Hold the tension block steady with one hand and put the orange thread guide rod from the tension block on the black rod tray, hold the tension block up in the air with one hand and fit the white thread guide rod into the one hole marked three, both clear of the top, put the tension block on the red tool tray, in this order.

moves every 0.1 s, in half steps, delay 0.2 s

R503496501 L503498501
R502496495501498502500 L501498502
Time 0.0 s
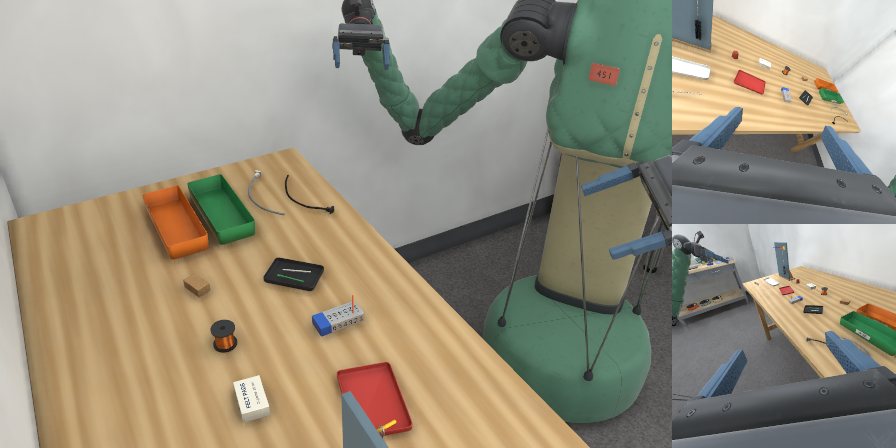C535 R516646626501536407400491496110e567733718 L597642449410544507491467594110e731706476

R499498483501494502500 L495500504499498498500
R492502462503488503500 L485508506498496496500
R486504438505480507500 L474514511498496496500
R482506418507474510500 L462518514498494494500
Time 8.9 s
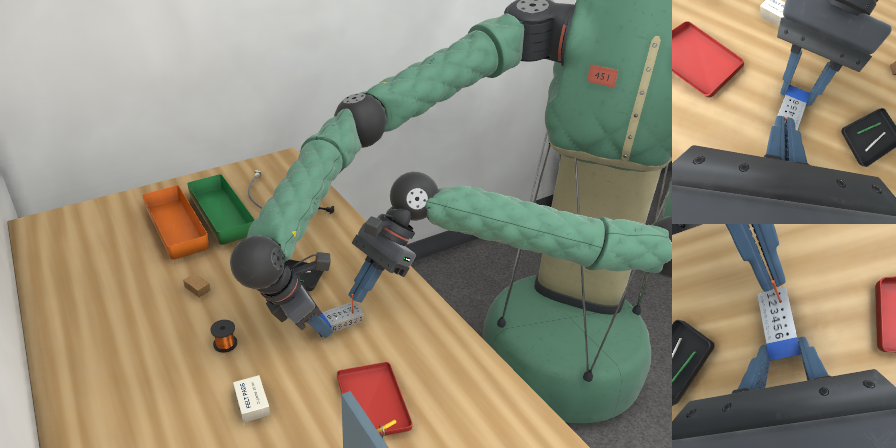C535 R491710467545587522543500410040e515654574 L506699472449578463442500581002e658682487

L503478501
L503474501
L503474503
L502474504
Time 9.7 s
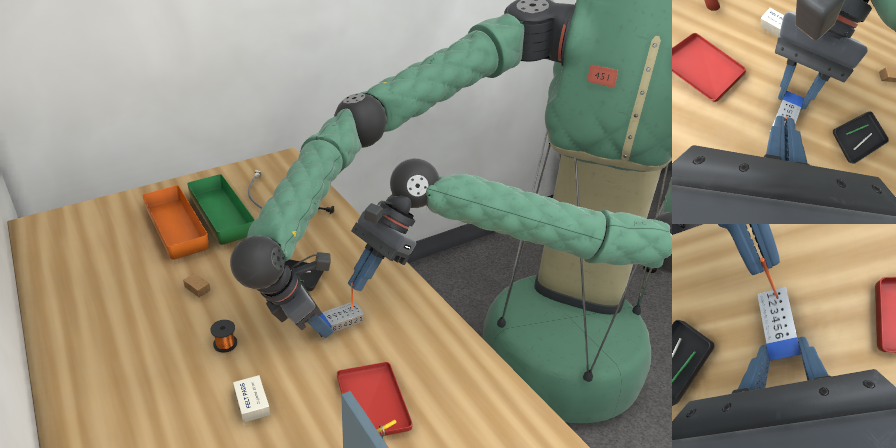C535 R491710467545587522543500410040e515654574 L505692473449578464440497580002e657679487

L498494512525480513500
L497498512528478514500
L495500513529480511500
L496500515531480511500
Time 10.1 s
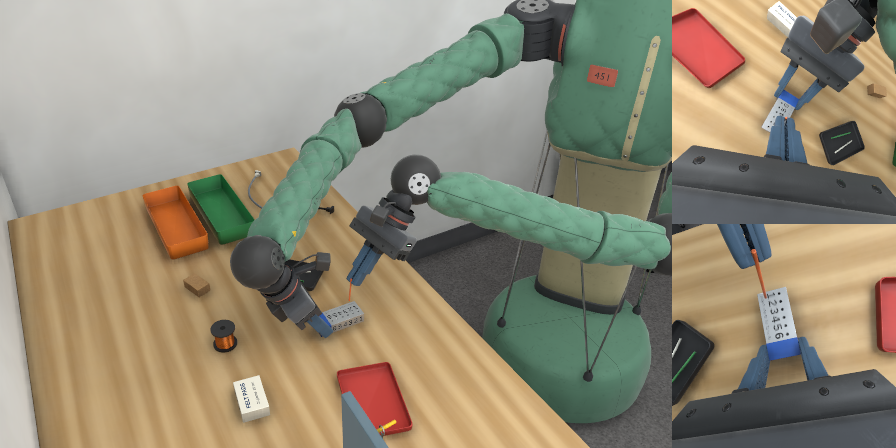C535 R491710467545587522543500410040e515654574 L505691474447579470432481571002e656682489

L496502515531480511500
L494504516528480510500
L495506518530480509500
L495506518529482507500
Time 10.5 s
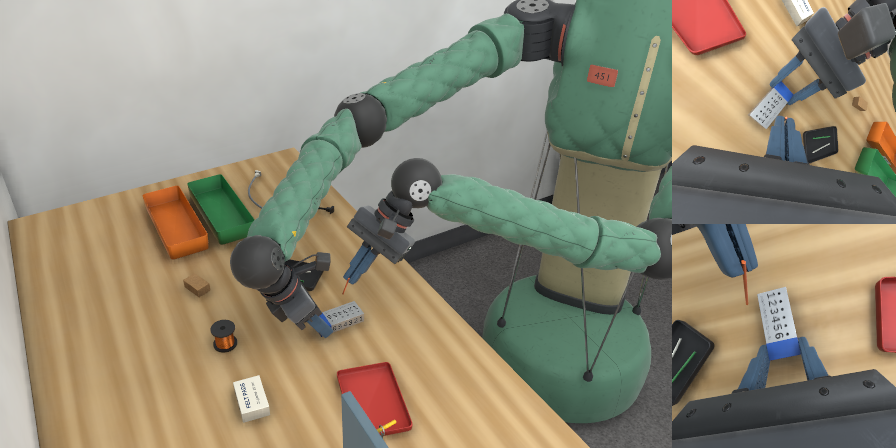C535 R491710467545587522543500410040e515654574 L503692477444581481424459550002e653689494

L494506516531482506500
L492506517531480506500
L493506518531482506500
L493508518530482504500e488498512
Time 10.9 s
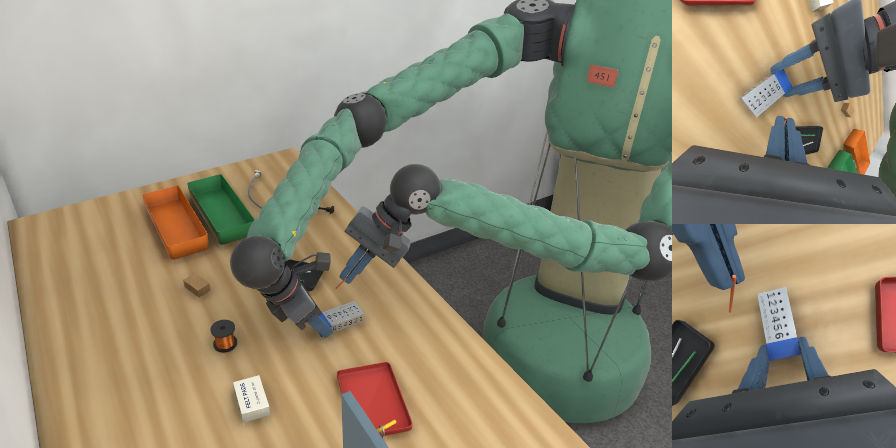C535 R491710467545587522543500410040e515654574 L501694481442581492421446527002e651694500

L492508517530482504500e488494507
L492504517530482504500e482502519
L491506519532482504500
L489504520531480502500
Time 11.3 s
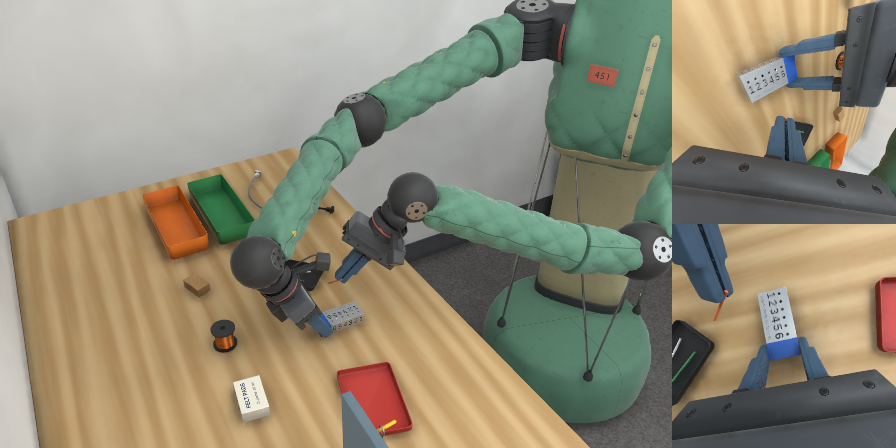C535 R491710467545587522543500410040e515654574 L498696485439580502421439502002e650696502

L490506517530480500500
L490506517530482500500
L490504517530482500500e483494512
L488504518530480500500e486488504
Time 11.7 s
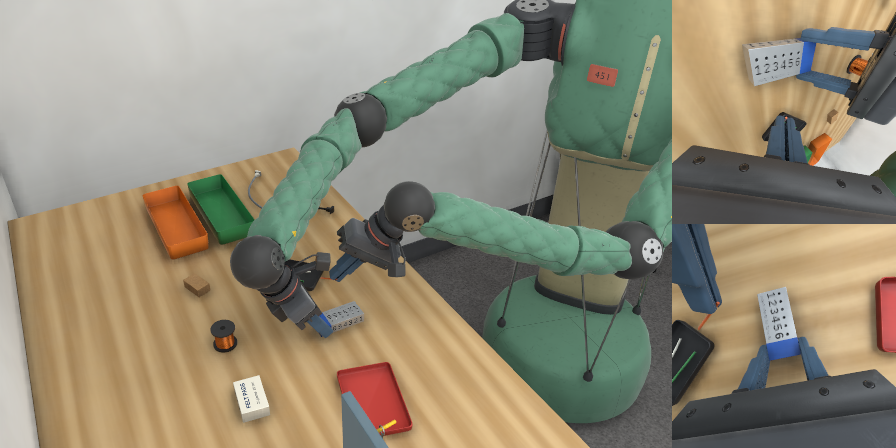C535 R491710467545587522543500410040e515654574 L496698488438578511422441479002e647698506

L487502516530480500500e482492514
L486504519532480499500e475498524
L485506522532480497500e480490513
L485504520529480496500e483484505
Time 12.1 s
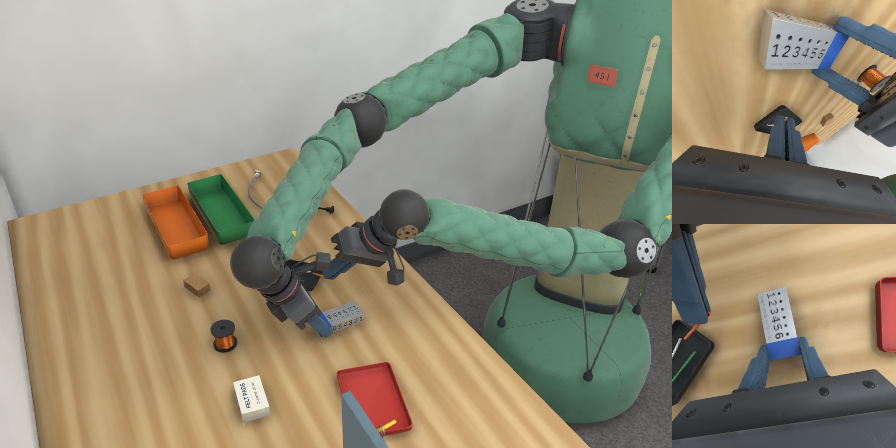C535 R491710467545587522543500410040e515654574 L493700492436574519427449455002e645699508

L487502514529478496500e480488513
L487502516529478496500
L489502516528478494500e481488511
L491504515530478494500e486484502
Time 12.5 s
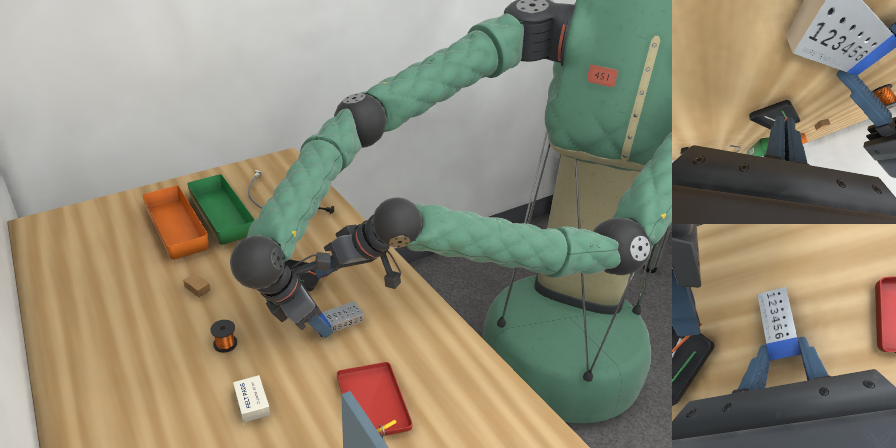C535 R491710467545587522543500410040e515654574 L489702496434571526435464433002e643699511

L491500510528478494500e482488510
L493500509527476493500
L494500511525478493500
L497498508517484495500
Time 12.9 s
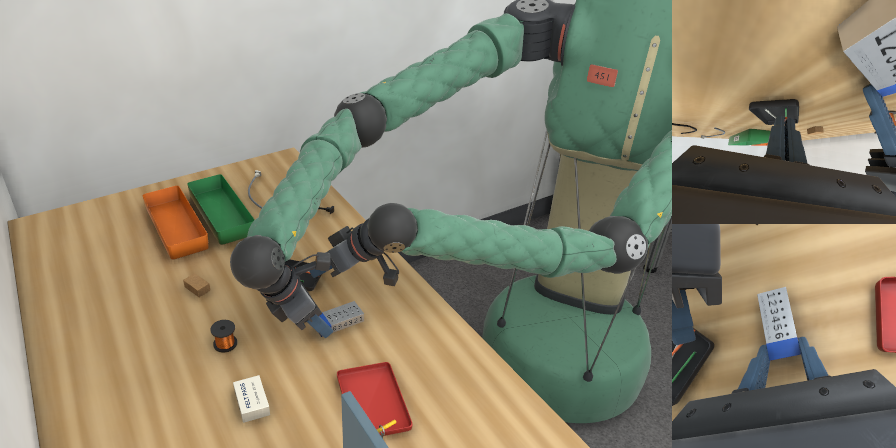C535 R491710467545587522543500410040e515654574 L486703498433567530447484417002e642699512

L500498504512488497500
hold
L502496499502498499500
hold
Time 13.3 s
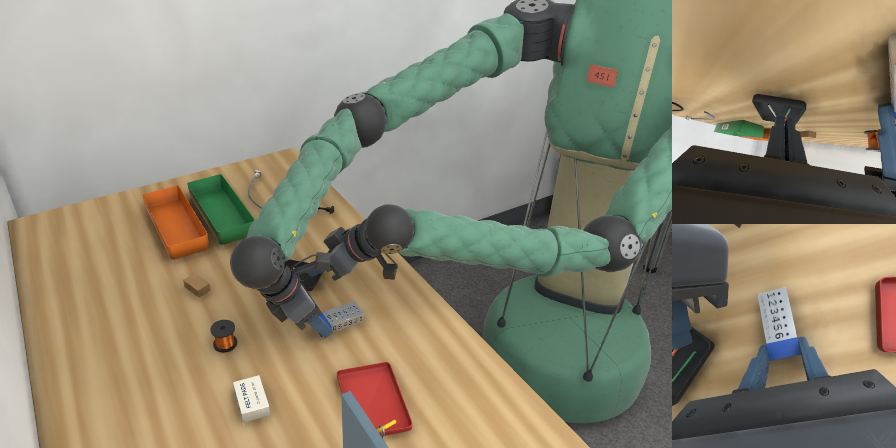C535 R491710467545587522543500410040e515654574 L484704500431566531458499409002e641700515

hold
hold
L500500504
L494504507
L492510506
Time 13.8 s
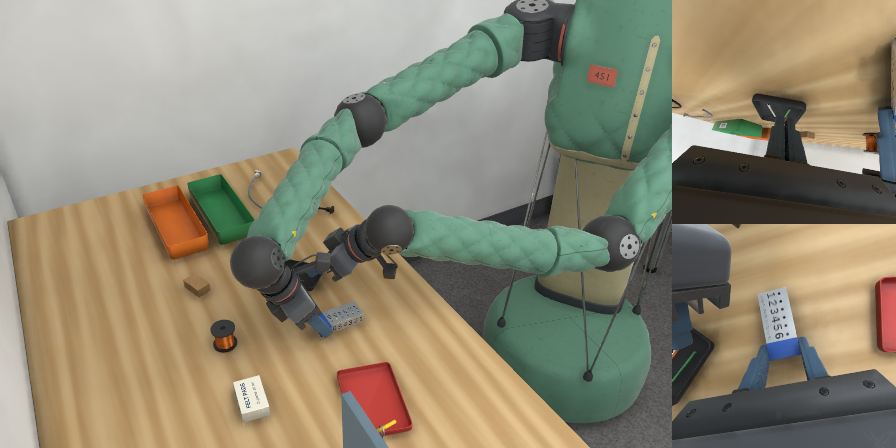C535 R491710467545587522543500410040e515654574 L484704500431566531459500409002e641700515

L493510505
L497510503
L501508502
L503504503
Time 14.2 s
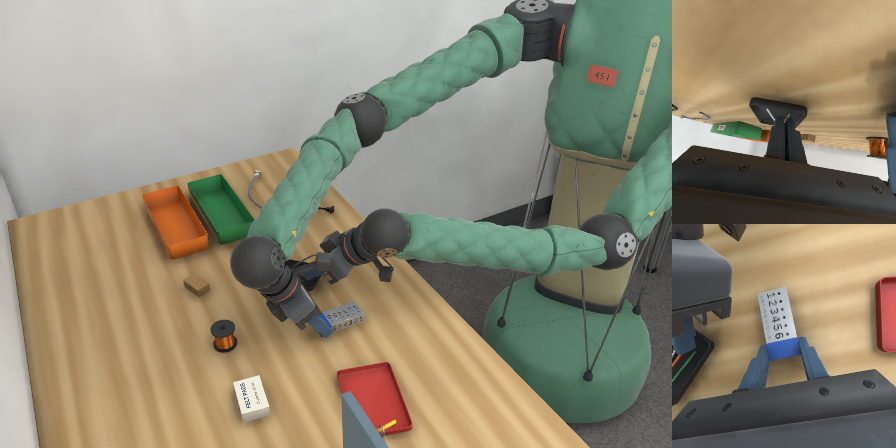C535 R491710467545587522543500410040e515654574 L482707501431566531459500409002e639700516

L503500503
hold
L503496501500500500510
L503496501500500500507
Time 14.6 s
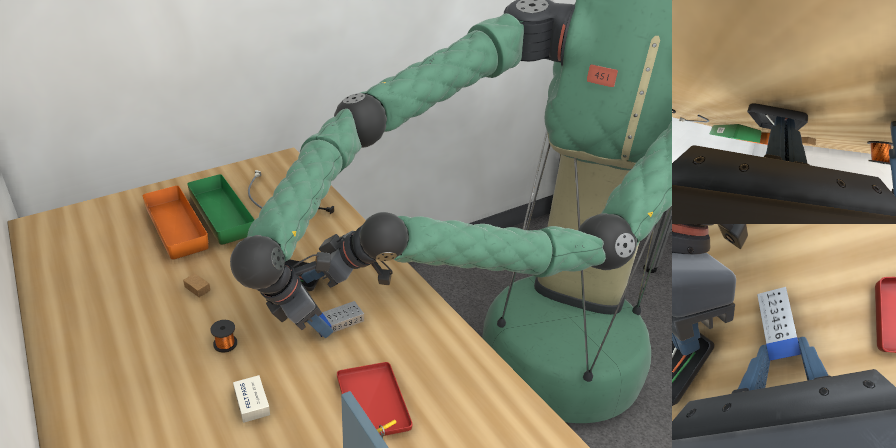C535 R491710467545587522543500410040e515654574 L482709501431566531459500409002e640700517

hold
hold
hold
hold
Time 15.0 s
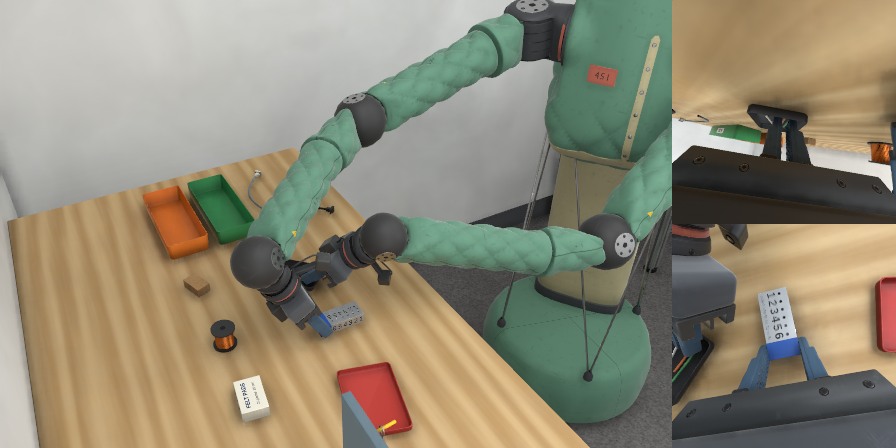C535 R491710467545587522543500410040e515654574 L482709501432566531459500409008e639700517

L504490500
L506486499
L506482499
L507480501
R503490503 L503480507496494502500
R503484503 L498482516493490503510
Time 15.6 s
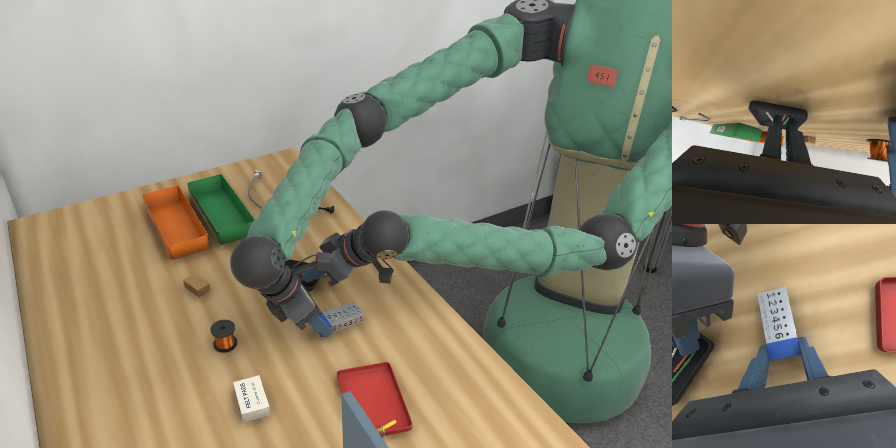C535 R491710467545587522543500410040e515654574 L482707501431566531459500409008e640700516

R503470503498500501500 L493482525490488507500
R501462502496502500500 L490486528488484507500
R497458497493508499500 L494490527490486507500
R493460494491514500500 L495490519492492506500
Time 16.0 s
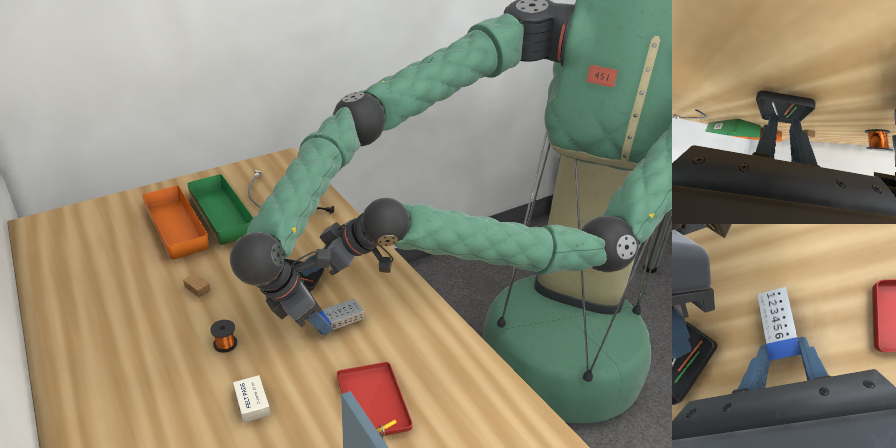C535 R490707468545587521543500410040e514653575 L481704504428566523465494407018e641702516

R488466492487518501500 L500494509485504505500
R483470492485522500500 L502496504474518505500
R483470490482522499500 L502496499456538508500
R481472491482522499500 L502496499438554512500
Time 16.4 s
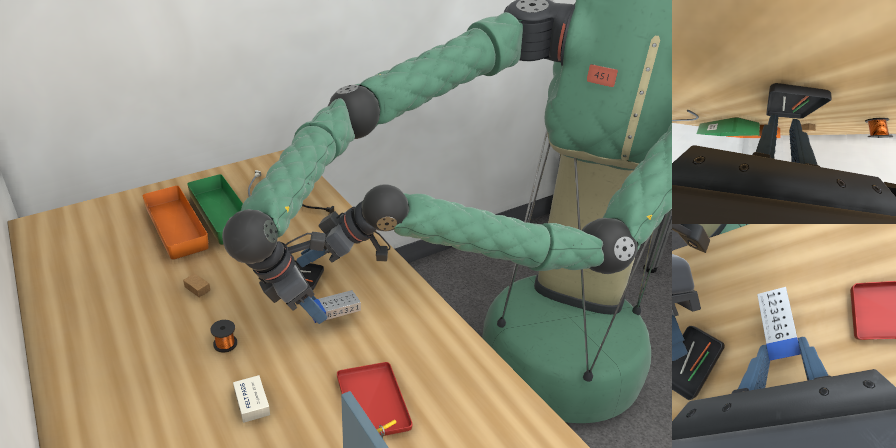C535 R488700466546588511534494406040e511651579 L480703508425564513470484406018e642704518

R481472491482524499500 L504496500427562512500
R481472491482524499500 L504494500423568514500
R482470493483522501500 L504494500421570514500
R482472495483522501500 L504494500421568514500
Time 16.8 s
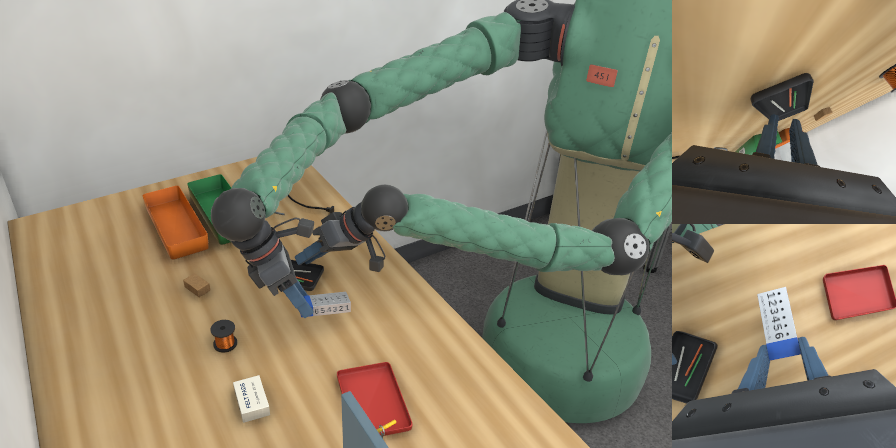C535 R483695464546588491517481403040e507651587 L480703508425564513443446438018e644699510

R483472496480524500500 L504494500419568515500
R485474500480524500500 L503496501421568514500
R486478504482524499500 L503496501419570513500
R489478505482522499500 L503494503419568513500
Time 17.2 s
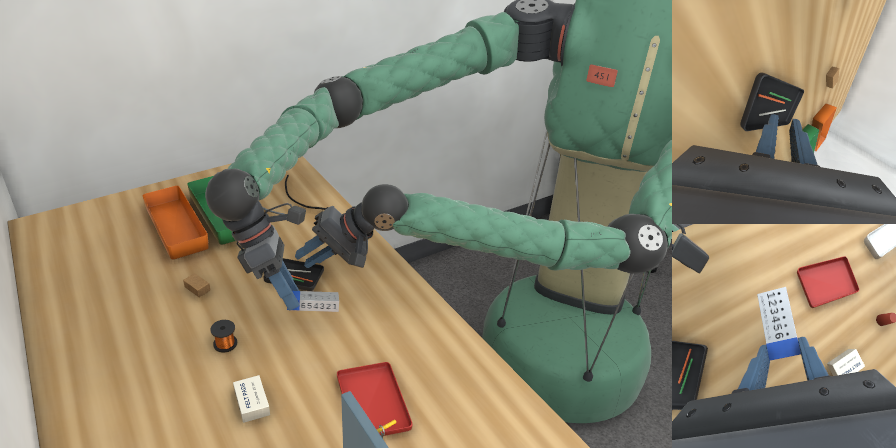C535 R479690462542586471500468405040e503652596 L480703508424564513437423514018e646690501

R487478506481522502500 L504496500421568514500
R488478507481522502500 L504496500421568514500
R488476507482522499500 L503496501425564513500
R488478507482522499500 L503494503433558512500
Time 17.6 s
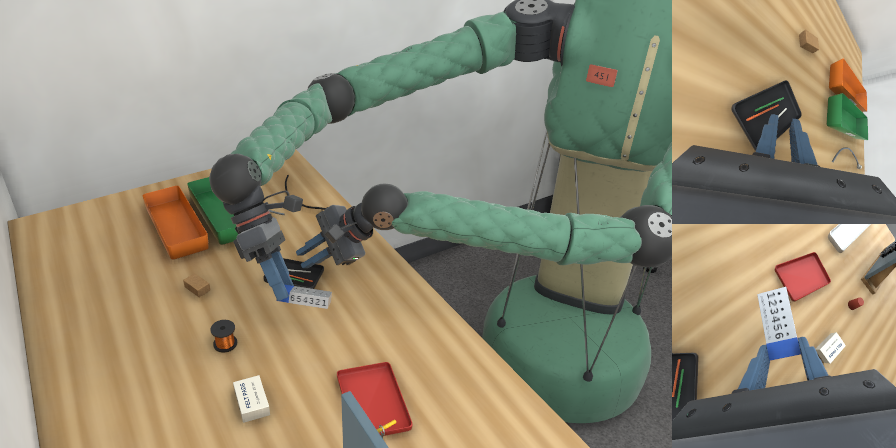C535 R475685462534580450483454413040e498656611 L480703507425564513476455586018e648678493

R488478507483522501500 L504496500454542509500
R490480507485520500500 L504496500472526506500
R492484506488514498500 L503496501486512502500
R495488504491510500500
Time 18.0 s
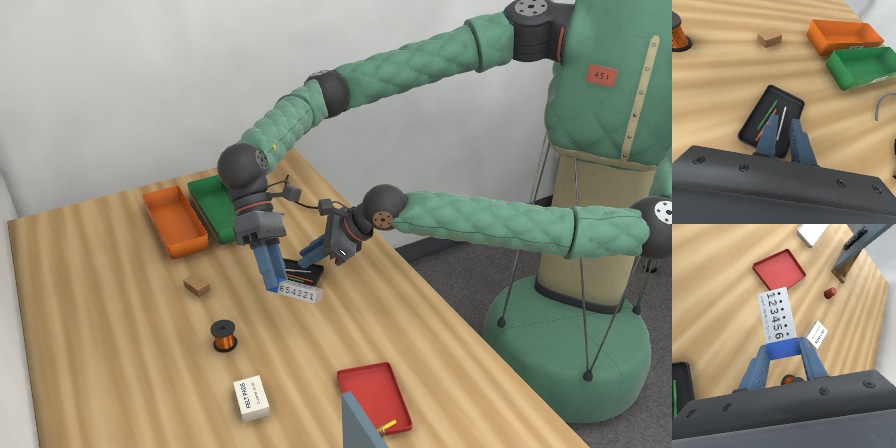C535 R472682464525574437470444423040e496657619 L480703508424564513512494599018e648674491

R499490503
hold
R505494502498500501500
hold
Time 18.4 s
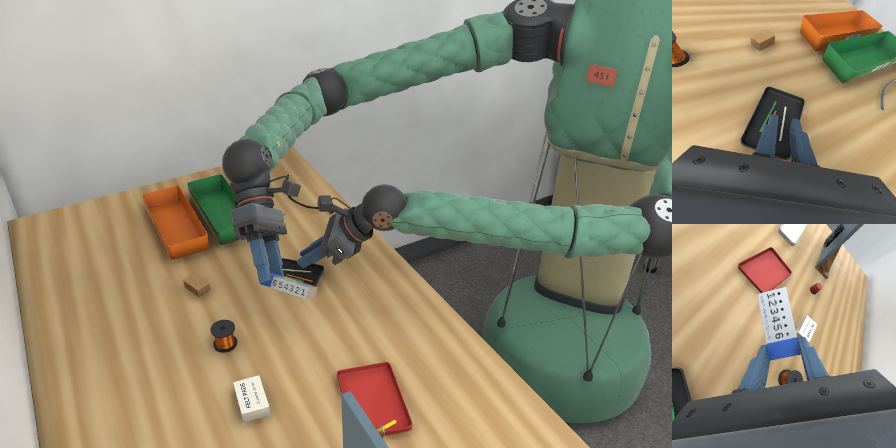C535 R470680464520569431464440429040e495658624 L480703508425564513518501598018e648673490

hold
R503494501
hold
hold
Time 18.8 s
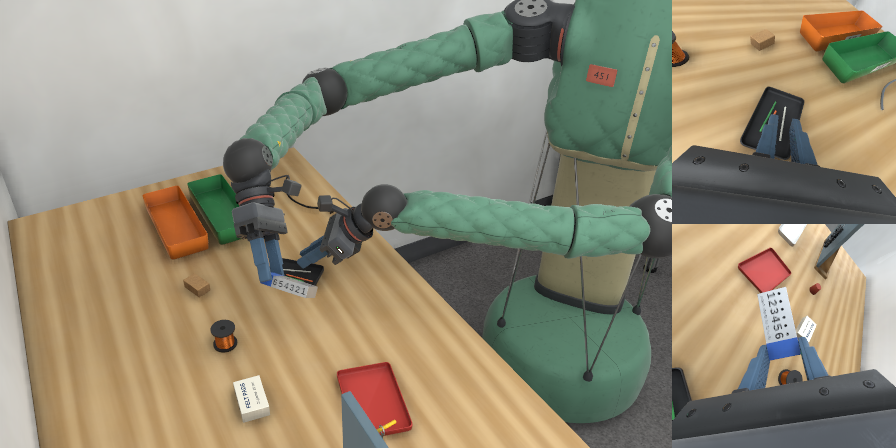C535 R470680465520569430464439429040e495658624 L480703508425564513518501598018e648673491

hold
hold
R505492502
R505490502
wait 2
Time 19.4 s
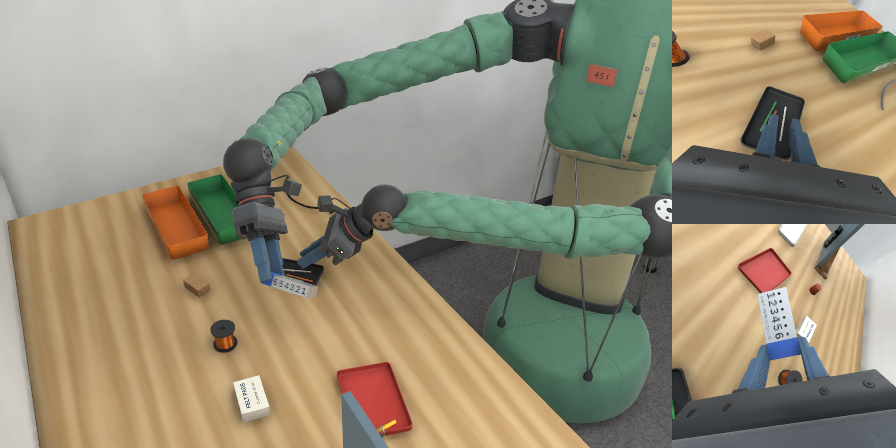C535 R470680465520569430464439429040e495658624 L480703508425564513518501598018e648673490

hold
L499498503500500500492
L495502504
L490508507
L485510506
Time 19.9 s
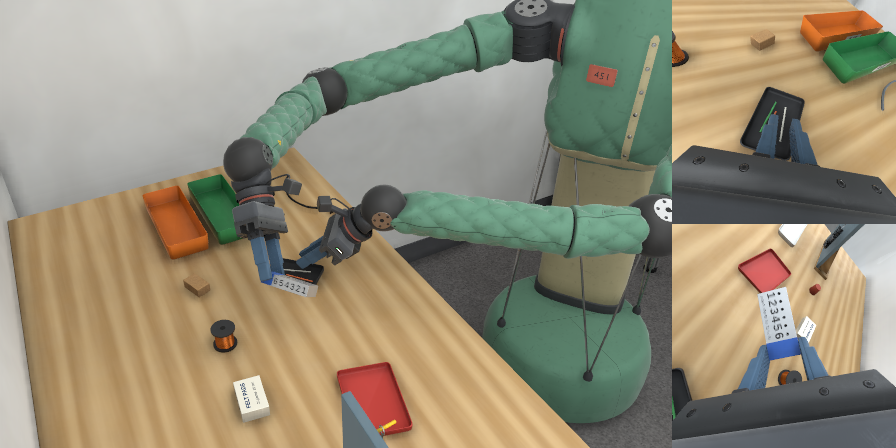C535 R470680465520569430464439429040e495658624 L479703508425565513518500598018e648673491

L488510507
L494510502
R504494500 L501510502
L503508501
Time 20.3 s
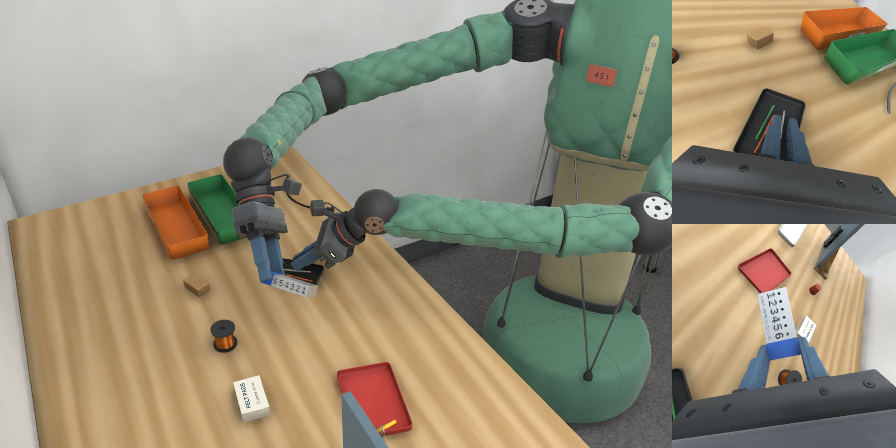C535 R470680465520569430464439429040e495658624 L476706509425565513518500598010e645673494

L503506501
L503502503
L503500503
hold
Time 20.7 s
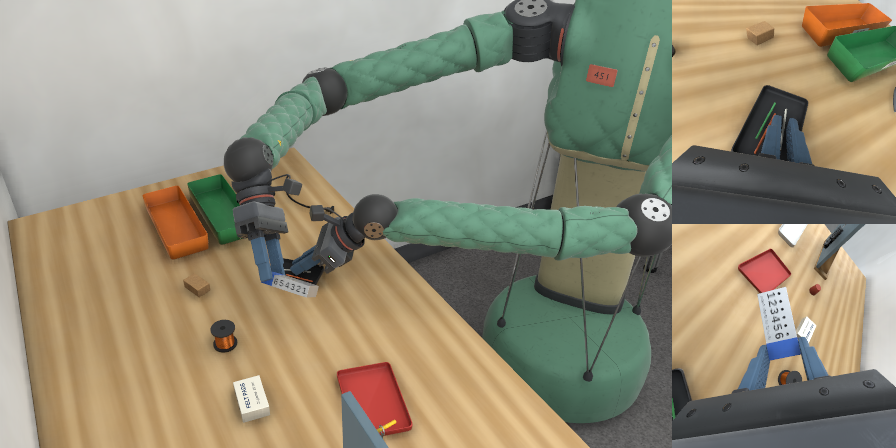C535 R470680464520569430464439429040e495658624 L476709509425564513518500598010e644675495

hold
L503496501
L503496501500498500491
hold
L503494501500500500500
hold
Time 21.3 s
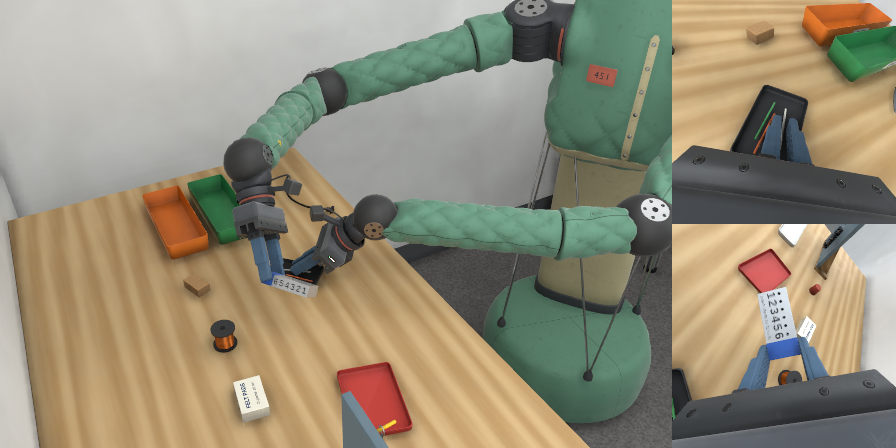C535 R470680464520569430464439429040e495658624 L476709509425564513517500599002e644675495

hold
L505488502
L505478502
L503466501
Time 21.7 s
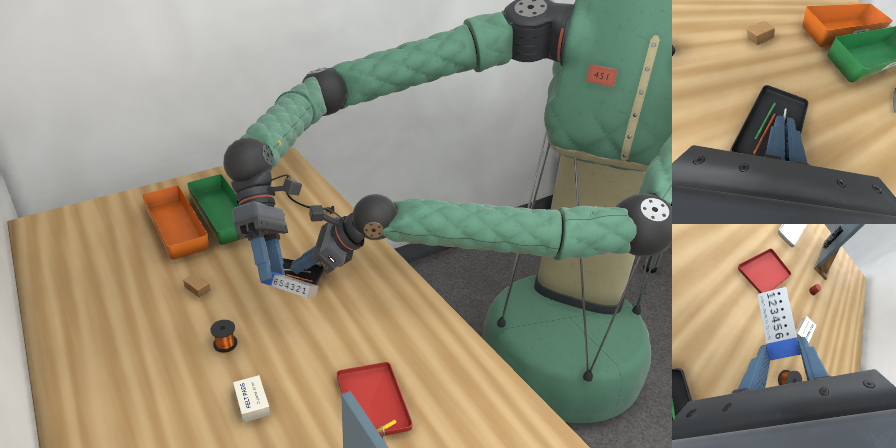C535 R470680464520569430464439429040e495658624 L475709509425564513517500599002e644675495

L503458501
L503462503
L503474501
L503486501
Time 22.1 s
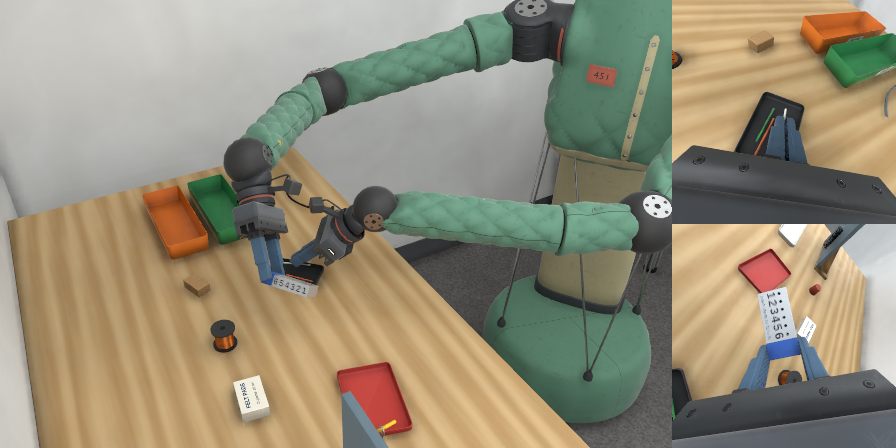C535 R470680464520569430464439429040e495658624 L476703509425564513517500599002e644672494

hold
hold
hold
L504494500504498500500
L506492498509494500500
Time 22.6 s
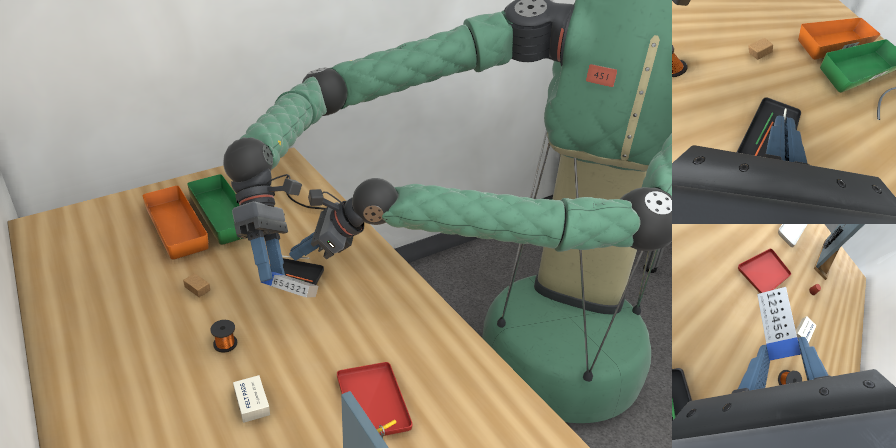C535 R470680464520569430464439429040e495658624 L475700509425564513517500599002e644670493

L507490495513488501500
L508488494520482500500
L509484490525478502500
L508482488527476501500
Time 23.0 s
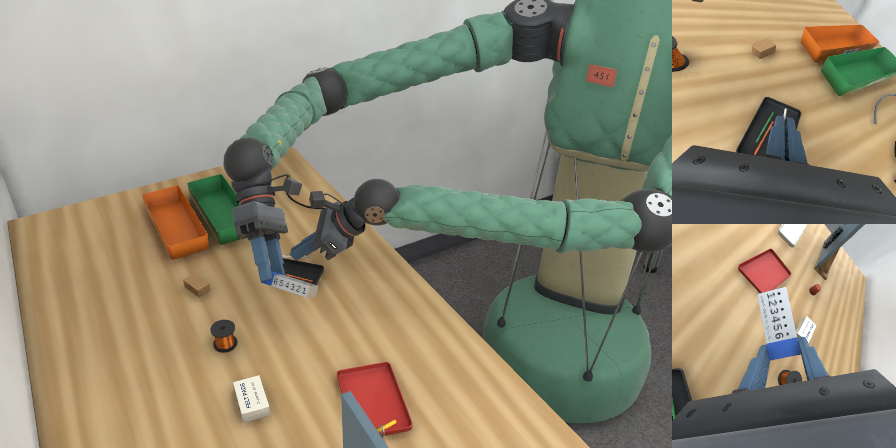C535 R470680464520569430464439429040e495658624 L476699508424564513512494599002e645671493

L510480487529476501500
L512478486527476501500
L514476483527476501500
L513474479529476501500
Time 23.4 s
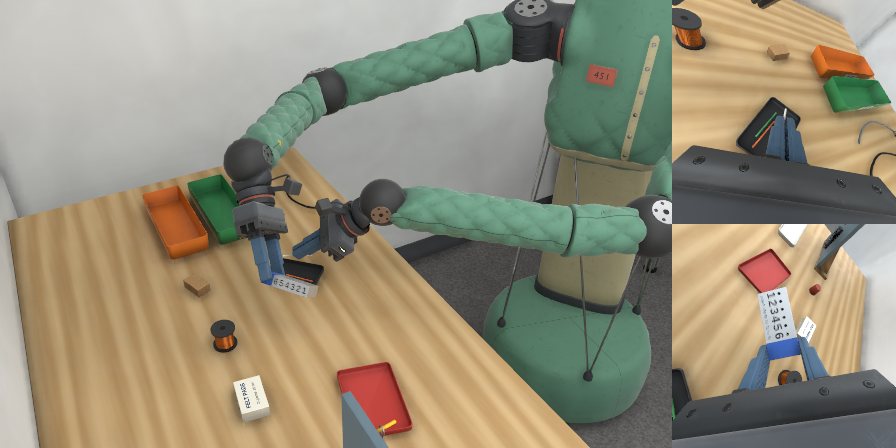C535 R470680464520569430464439429040e495658624 L477696505421561512495474596002e647674492

L512474477528476499500
L513474479528476499500
L513474479529476501500
L513474479529474501500e495518513
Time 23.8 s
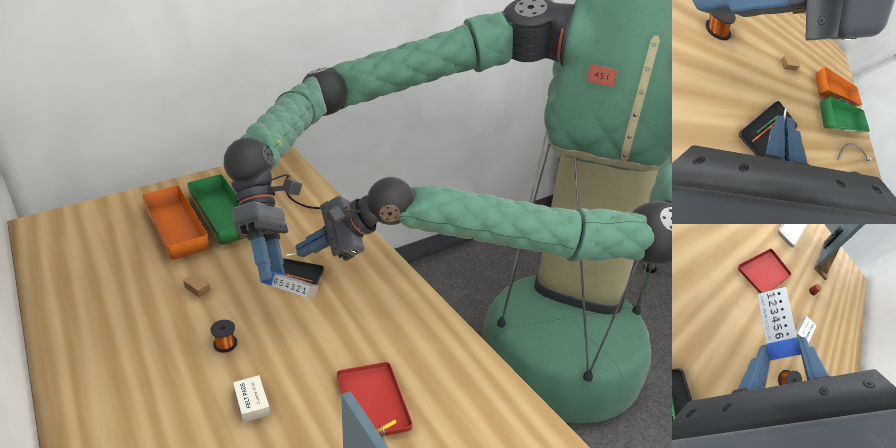C535 R470680464520569430464439429040e495658624 L479692501419558510478454586002e650677491

L513474479529474501500
L511474480526476500500
L510472478526476500500
L511474480528476499500
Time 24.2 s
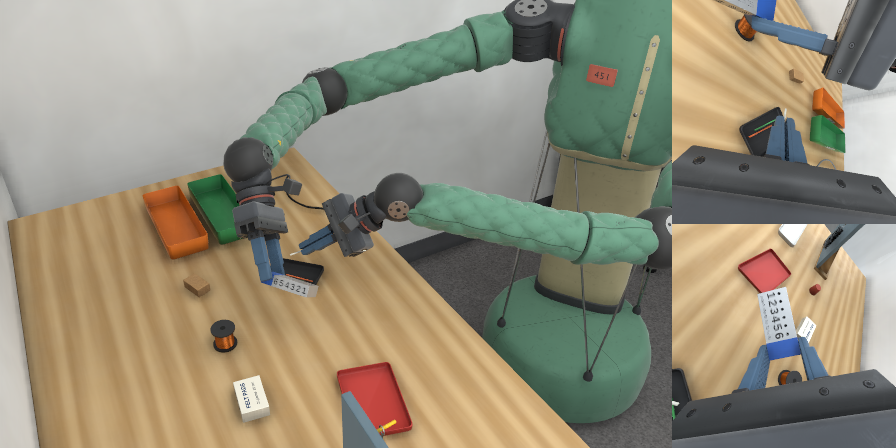C535 R470680464520569430464439429040e495658624 L482687496418556507463437568002e652680490

L512474477529476501500
L512472477527476501500
L510472478526476500500
L510472478528476499500
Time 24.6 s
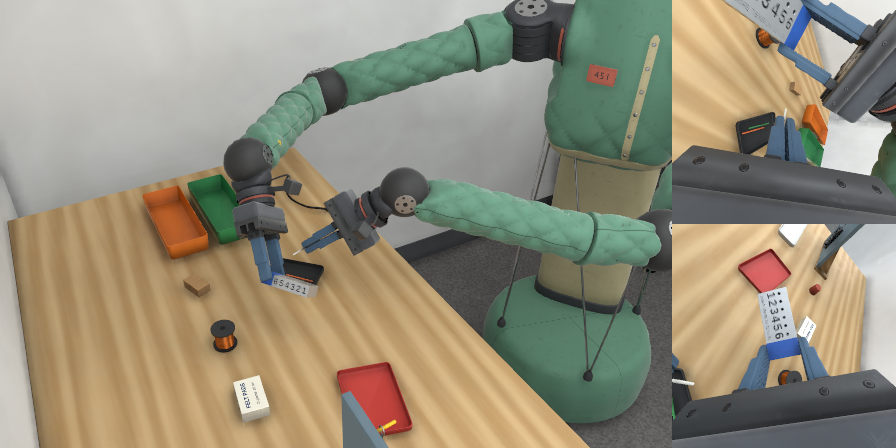C535 R470680464520569430464439429040e495658624 L484681490417555503451424542002e653682491

L510472478528476499500
L508474479526476500500
L508472477526476500500
L508472477528476499500
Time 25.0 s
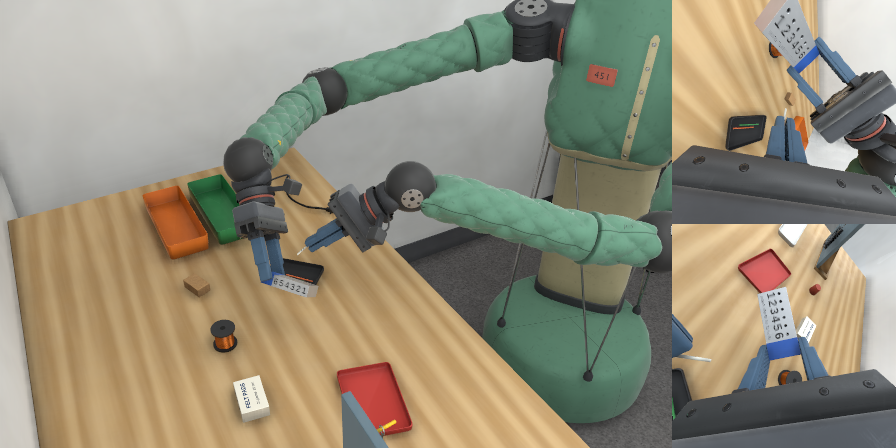C535 R470680464520569430464439429040e495658624 L485676485417556500445418515002e652682491

L507472475528476499500
L507476475526476500500
L507476475526474500500
L507476475528474499500
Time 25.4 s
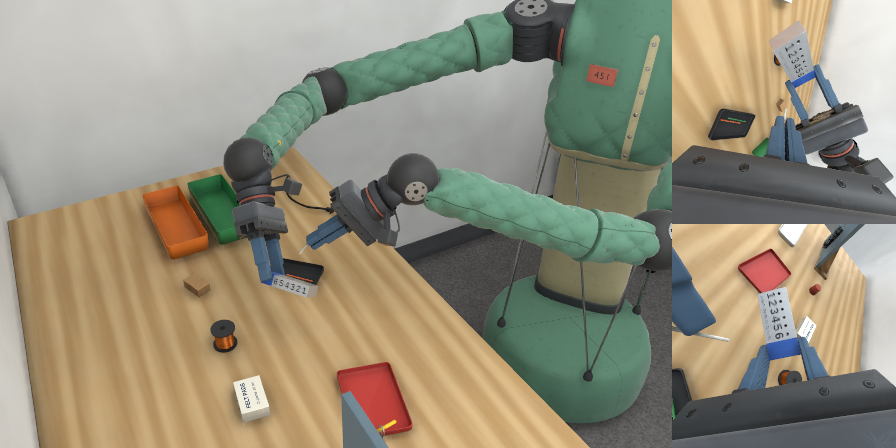C535 R470680464520569430464439429040e495658624 L486671479418557497444418488002e651681492

L505478476525476498500
L504480479525476498500
L504482479526476500500
L503486477526474500500
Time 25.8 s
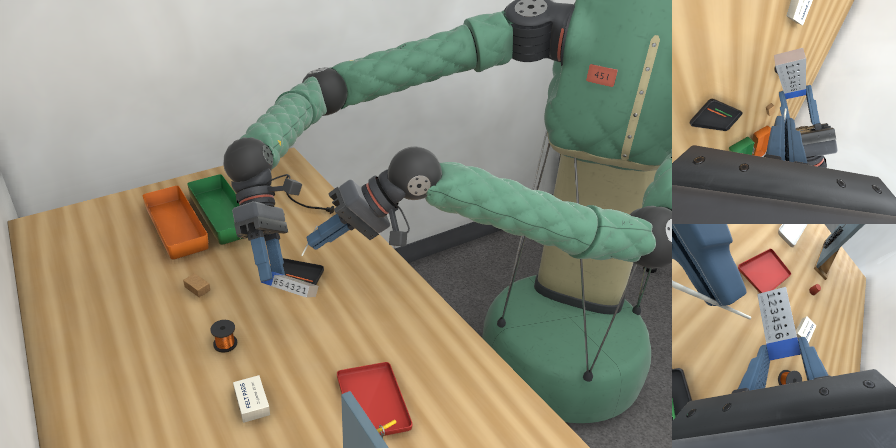C535 R470680464520569430464439429040e495658624 L487668474419559493447423464002e649680493

L501488478523476499500
L500492480522480499500
L501496482515486500500
L500500485509492500500
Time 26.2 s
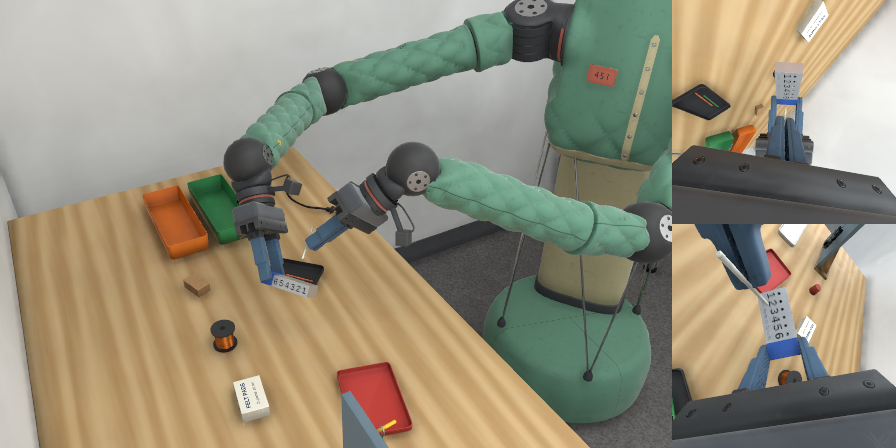C535 R470680464520569430464439429040e495658624 L487665469421561490455433441002e646679495

L498506486504496500500
L499512487
L499510492
L499508492
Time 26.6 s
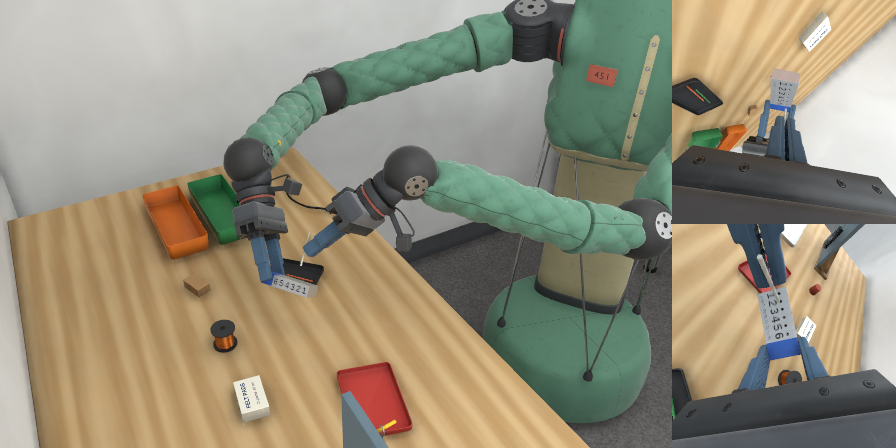C535 R470680464520569430464439429040e495658624 L486666465422562490460439432002e644678496

L500504496
L501502497
hold
hold
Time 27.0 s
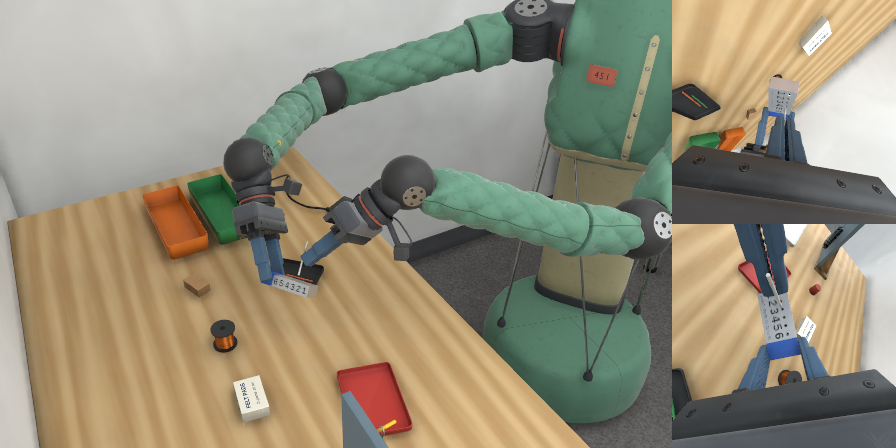C535 R470680464520569430464439429040e495658624 L485669463422562490460439432002e644678497

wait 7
L504496500
L504498498
L501500497
L501502497
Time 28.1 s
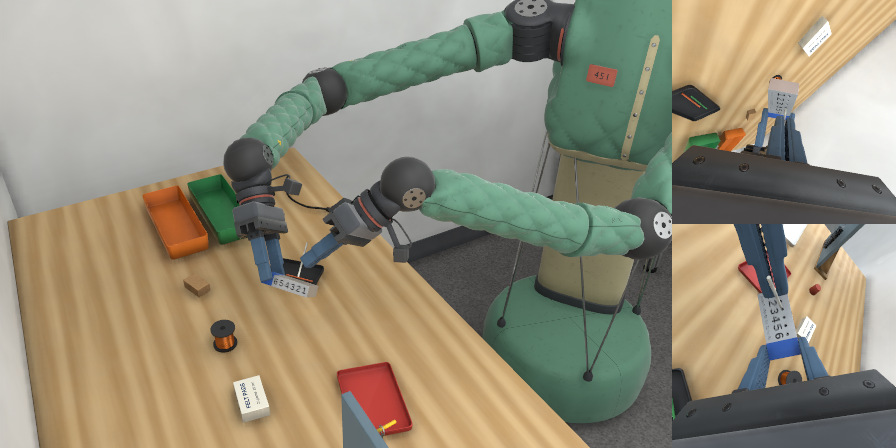C535 R470680464520569430464439429040e495658624 L485670463422562490460438432002e644678497

L501502497
L501502497
L501500497
L502498499
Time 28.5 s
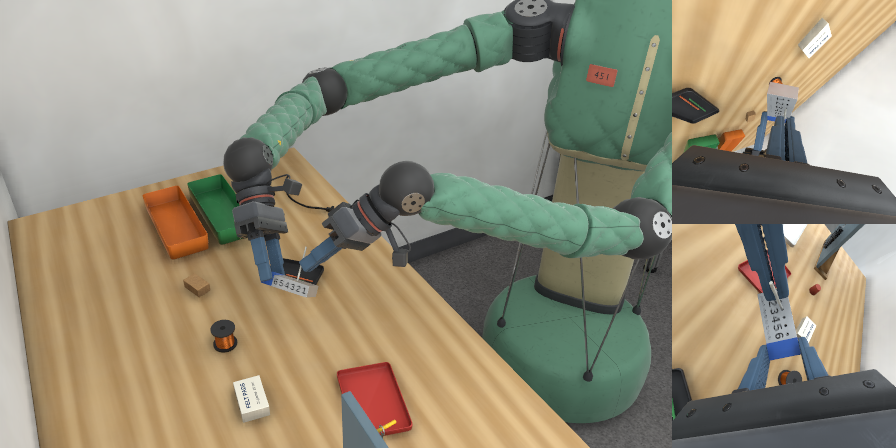C535 R470680464520569430464439429040e495658624 L484671462422562490460439432002e644678497

hold
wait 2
L502498499
L501502497502500499500
L500506496
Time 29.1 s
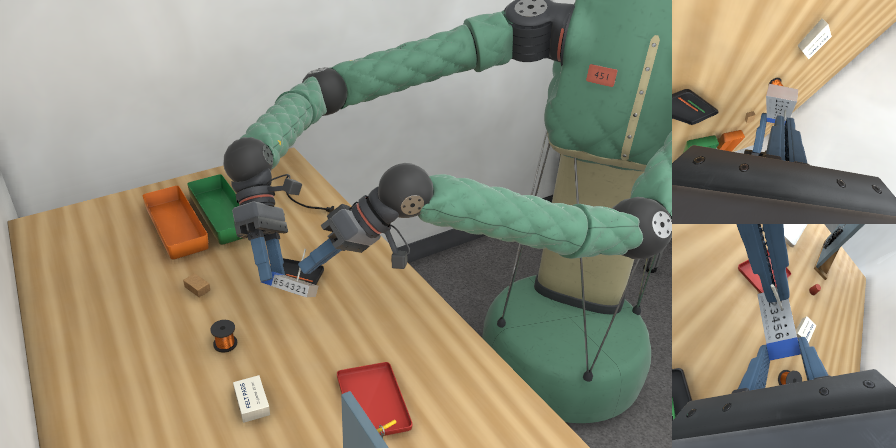C535 R470680464520569430464439429040e495658624 L484672461422562490460438432002e643678497

L499506494
L500504496
L503500497
L504500498
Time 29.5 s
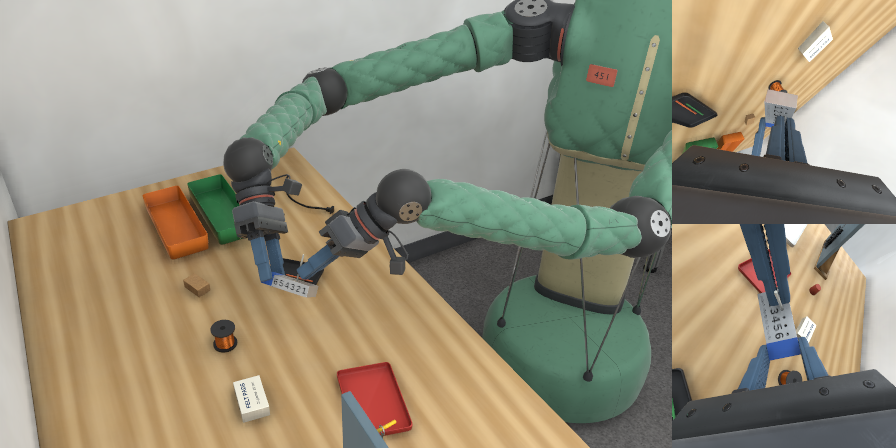C535 R470680464520569430464439429040e495658624 L483674460423563490460439432002e643678498

hold
hold
L503496501500500500518
hold
hold
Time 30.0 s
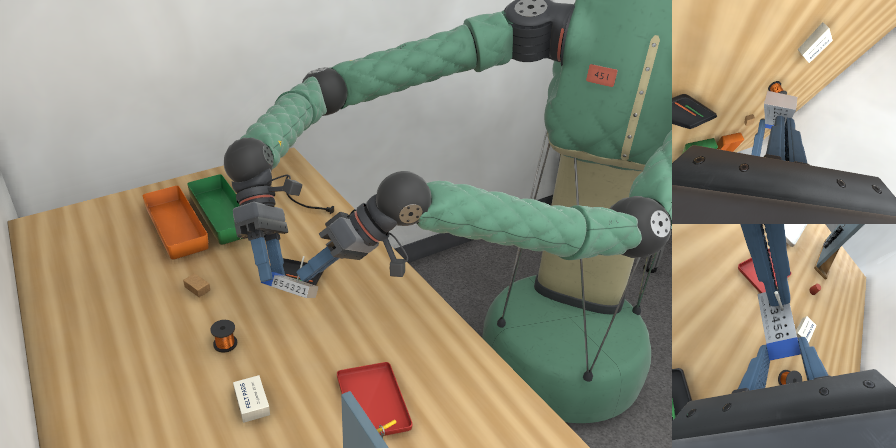C535 R470680464520569430464439429040e495658624 L483674459423562490460439432002e643678498

hold
hold
L508490503
L513484505
